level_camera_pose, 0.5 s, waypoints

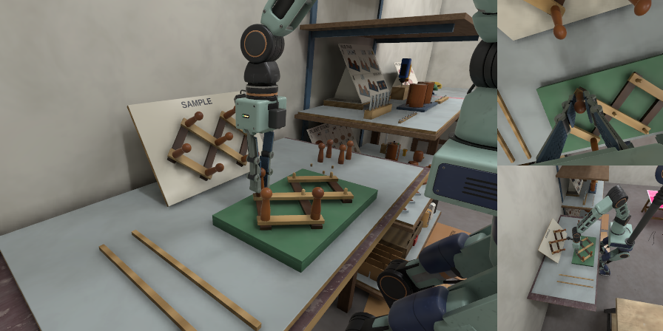R 26 261 585, 0 100 1, 66 0 75, 19. Base. Camera 1073, 0 36 93, 100 0 0
R506565396500600501566500575019 B500500500

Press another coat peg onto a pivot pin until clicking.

R506566396500600500566500575000
